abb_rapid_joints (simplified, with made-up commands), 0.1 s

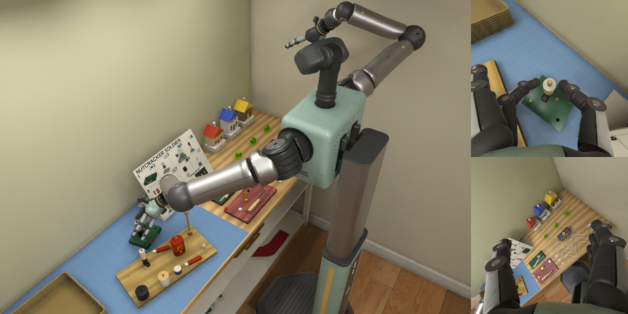R joints 48 124 -11 129 -71 20 -101, 402 -482 629, 63 -11 -77, -58 -73 -36, 126, tips 0 -75 145, 23 74 147, 0 74 147, -23 74 147. L joints 64 44 -99 77 -39 -59 -117, 661 439 119, 53 56 -64, 72 -70 -2, 30, tips 0 24 145, 23 -97 134, 0 -23 147, -23 -97 134. Torso joints 935. Base. Camera -372 1019 1366, 48 -60 -64, -80 -60 -4
T_ROB_R: MoveAbsJ [48.5,124.5,-10.9,129.4,-71.2,20.3,-100.5], v10, fine, tool0;
T_ROB_R: g_MoveTo 126.1;
T_ROB_R: Set_thumb [0.0,-75.3,145.1];
T_ROB_R: Set_index [23.0,73.6,146.7];
T_ROB_R: Set_middle [0.0,73.6,146.7];
T_ROB_R: Set_ring [-23.0,73.6,146.7];
T_ROB_L: MoveAbsJ [64.0,44.4,-98.7,76.5,-39.2,-59.4,-117.2], v10, fine, tool0;
T_ROB_L: g_MoveTo 29.9;
T_ROB_L: Set_thumb [0.0,24.2,144.5];
T_ROB_L: Set_index [23.0,-96.6,134.1];
T_ROB_L: Set_middle [0.0,-23.4,146.7];
T_ROB_L: Set_ring [-23.0,-96.6,134.1];
Set_torso [935.3];
Set_base [0.0,0.0,0.0];

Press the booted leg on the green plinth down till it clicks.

T_ROB_R: MoveAbsJ [48.4,124.5,-10.9,129.3,-71.1,20.3,-100.5], v10, fine, tool0;
T_ROB_L: MoveAbsJ [64.5,45.3,-97.2,78.2,-41.8,-60.1,-116.4], v100, fine, tool0;
T_ROB_L: g_MoveTo 30.1;
T_ROB_L: Set_thumb [0.0,24.2,144.6];
T_ROB_L: Set_index [23.0,-101.3,129.6];
T_ROB_L: Set_middle [0.0,-23.3,146.9];
T_ROB_L: Set_ring [-23.0,-101.4,129.6];
Set_base [0.0,-0.1,0.0];
